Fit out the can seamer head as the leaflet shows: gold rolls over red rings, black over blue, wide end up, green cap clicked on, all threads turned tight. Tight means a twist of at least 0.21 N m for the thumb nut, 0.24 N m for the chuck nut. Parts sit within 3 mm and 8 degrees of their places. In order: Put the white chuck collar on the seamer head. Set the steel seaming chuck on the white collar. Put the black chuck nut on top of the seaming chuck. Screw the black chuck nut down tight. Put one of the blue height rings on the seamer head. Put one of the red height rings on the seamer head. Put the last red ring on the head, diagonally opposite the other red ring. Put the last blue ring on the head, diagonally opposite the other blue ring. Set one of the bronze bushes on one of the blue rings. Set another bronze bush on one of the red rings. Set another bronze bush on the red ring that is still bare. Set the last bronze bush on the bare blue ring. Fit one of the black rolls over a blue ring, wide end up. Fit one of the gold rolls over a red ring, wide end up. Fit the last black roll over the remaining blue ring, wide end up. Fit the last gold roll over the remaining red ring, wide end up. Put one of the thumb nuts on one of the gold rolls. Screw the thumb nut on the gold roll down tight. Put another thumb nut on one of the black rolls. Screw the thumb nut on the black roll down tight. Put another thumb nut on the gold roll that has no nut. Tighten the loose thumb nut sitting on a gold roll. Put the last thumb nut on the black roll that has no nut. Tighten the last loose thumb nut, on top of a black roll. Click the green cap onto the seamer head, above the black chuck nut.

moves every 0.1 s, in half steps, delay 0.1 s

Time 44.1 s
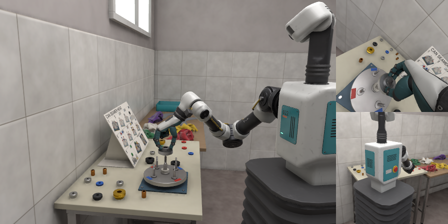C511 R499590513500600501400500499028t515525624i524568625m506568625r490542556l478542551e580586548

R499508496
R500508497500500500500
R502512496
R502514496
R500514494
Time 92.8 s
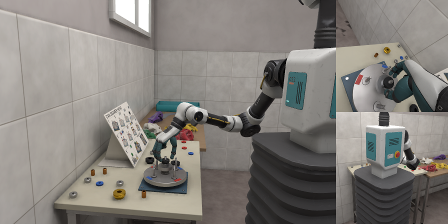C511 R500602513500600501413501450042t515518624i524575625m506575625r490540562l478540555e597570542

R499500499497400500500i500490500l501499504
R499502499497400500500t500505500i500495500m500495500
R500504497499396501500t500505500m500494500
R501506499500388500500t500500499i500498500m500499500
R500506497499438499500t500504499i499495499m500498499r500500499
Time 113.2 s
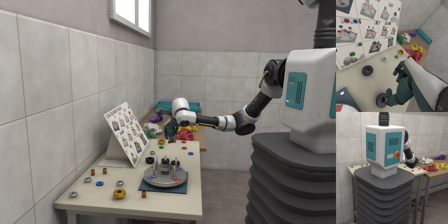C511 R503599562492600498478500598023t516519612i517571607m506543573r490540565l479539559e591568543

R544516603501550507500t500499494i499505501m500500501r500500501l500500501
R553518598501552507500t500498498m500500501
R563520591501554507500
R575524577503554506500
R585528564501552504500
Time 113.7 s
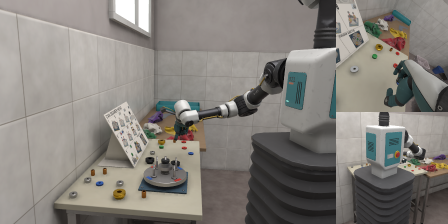C511 R516605588486599503522500597026t516518607i516575607m506543574r490540566l478539560e598550560

R591534547501550501500
R589538530500544500500
R570538515500532500500
R544530504501518499500
R523520498
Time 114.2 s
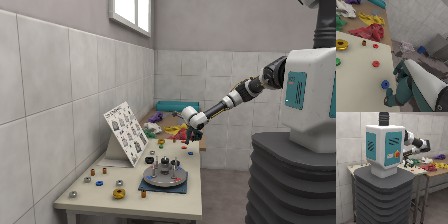C511 R536616598487599509556500583026t516518607i516576608m506543574r490540566l478539560e603535567

R509512498
R501502499500500500500
hold
hold
R500496497
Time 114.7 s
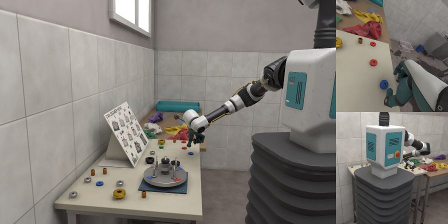C511 R538618597487599509557500582026t516518607i516576608m506543574r490540566l478539560e604538566

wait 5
R499494499
hold
hold
hold
R500504500
R500516500
R500530500
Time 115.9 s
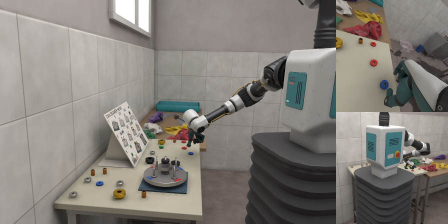C511 R537618598487599509557500582026t516518607i516576608m506543574r490540566l478539560e604539566

R499538501
R496540501
R494538500
R496530498
R497522500t501506500i501494500
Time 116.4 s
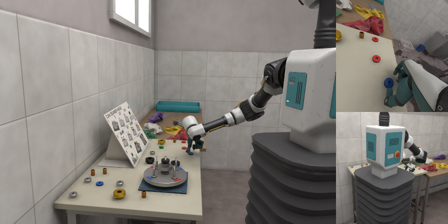C511 R537628599487599509557500582026t516518607i516576608m506543574r490540566l478539560e604558555

R497512500t501507500i500498500
R499506499t500504499i500497499m500500498r500500498l501500499
Rt501507499i501495500m500501500r500501500l501500500
Rt501506500i501495500m500500501r500500501
Rt500504501i500496501r500500501l500500501
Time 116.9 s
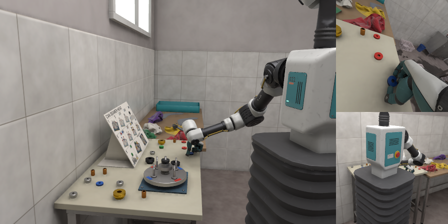C511 R536631599487599509557500582018t517524606i517571607m506543573r490540565l479539559e603560553

Rt499497500i500499500
Rt499499499i500497498m500500497r500500497l500500498
hold
Rt501503499i501496499m500500497r500500497l501500497
R500498497m500500497r500500497l501500497
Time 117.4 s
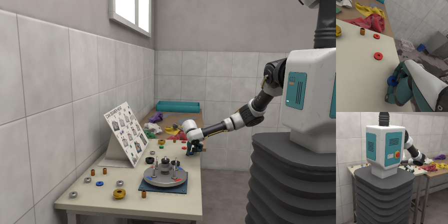C511 R536631599487599509557500582016t517524606i517568607m506543572r490540564l479539558e603560553

Rt501503500m500500497r500500497
Rt500504499i500496499m500500497r500500497l500500498
R499496499m500500497r500500497l500500498
R500486500t500503499m500500497
R499472499
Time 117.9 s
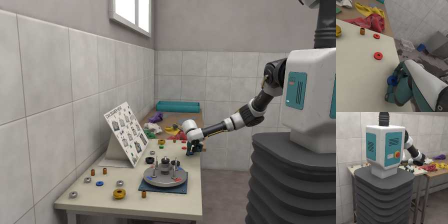C511 R536631599487599509557500582015t517526606i517568607m506543568r490540560l479539554e603560553

R498446491500498500500m500501498r500501499l500501499
R494426478500492500500
R488422457500482500500
R481432434500472500500r499501499l500501499
R474448415499464499500
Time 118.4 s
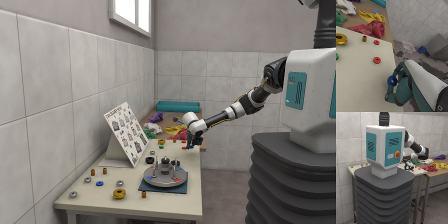C511 R535619595486599509552500585015t517526606i517568607m506544565r490541558l479540553e605544563

R470458401499460499500
R467468395499458499500
R466474394499456499500
R467478395500454500500
R467480395500454500500
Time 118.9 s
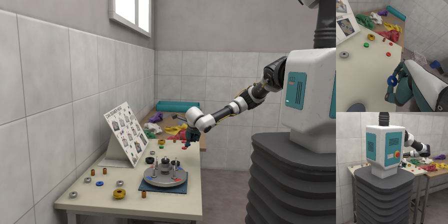C511 R528609571485599503520500598015t517526606i517568607m506544565r490541558l478541552e607545563

R464480395500454500500
R461480392500454500500
R463482391501454501500
R464484392500456503500
R467484398499456501500
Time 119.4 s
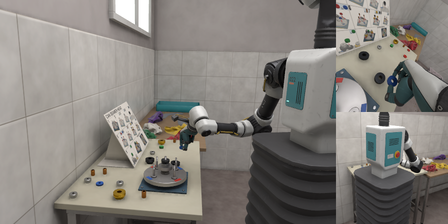C511 R519604545485599497480500598015t517526606i517568607m506544565r490541558l478541552e609574538

R469486406500460500500
R475492428500468500500
R484498450500478500500
R493504474
R498506489500496500500
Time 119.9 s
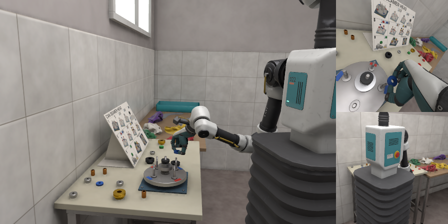C511 R512602524487599493451500587015t517526606i517568607m506544565r490541558l478541552e605586513

hold
R500500497
hold
hold
hold
hold
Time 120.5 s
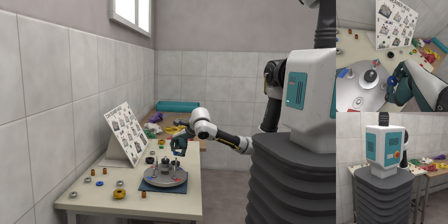C511 R512603523487599492450500587015t517526606i517568607m506544565r490541558l478541552e605587511

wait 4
R500498497
hold
hold
R496504496
R495510494
R495512494
R499510496
R500510497
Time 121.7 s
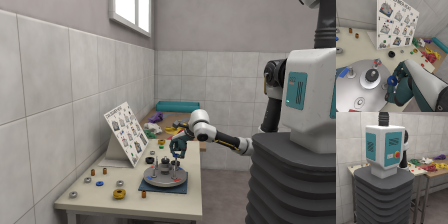C511 R511606522487599492450500587015t517526606i517568607m506544565r490541558l478541552e605588509

R500512497
R499514499
R499516499
R500516497
R500516497
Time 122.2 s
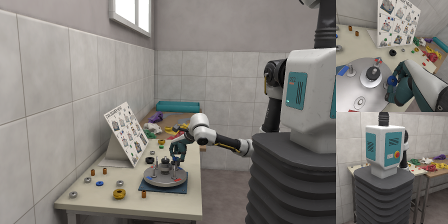C511 R511610522487599492450500587015t517526606i517568607m506544565r490541558l478541552e606588509

R500516497
R500516497
R500516497
R500516497
R500516497
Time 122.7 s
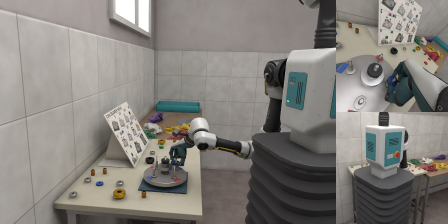C511 R511615522487599492450500586015t517526606i517568608m506544565r490541558l478541552e608588507

R500518497
R499518499
R499516499
R500510497
R500506497
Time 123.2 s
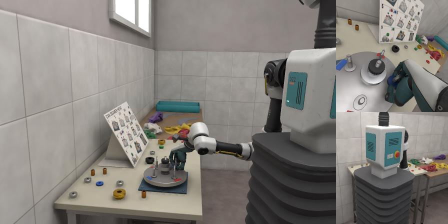C511 R512620522487599492450500587015t517526606i517568608m506544565r490541558l478541552e610588507

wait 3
Rt500501500i500498500
Rt500500501i500499500
Rt500498500i500502500
Rt500495500i500504500
Rt499494501i499505500m500500502r500500502l500500502
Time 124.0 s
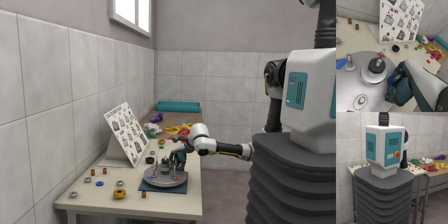C511 R512620522487599492450500586016t517525607i517569608m506544565r490541558l478541552e610588507

Rt499496500i499504500m500499505r500498503l500500503
Rm500500506r500499506l500500503
Rm500500506l501498504
Rm500500504r500500504
Rm500500503l501499503
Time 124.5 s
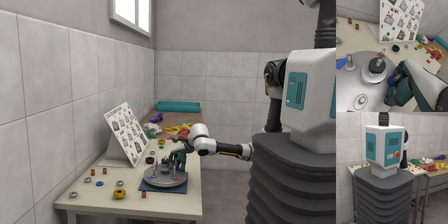C511 R512620522487599492450500586024t516520606i516574608m506544572r490540563l478540557e610588506

R499492499r500500502l500500502
R499482499m500500501
R499466499
R500452497
R500442497t500498500i500502499
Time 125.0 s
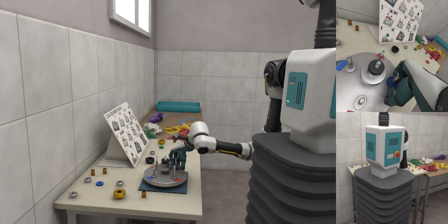C511 R511617522487599492450500586024t516520606i516574608m506544574r490540566l478539559e609588507

R501440499
R502450509500496500500i500501500
R503466524500492500500
R506482543500488500500
R508492557500486500500
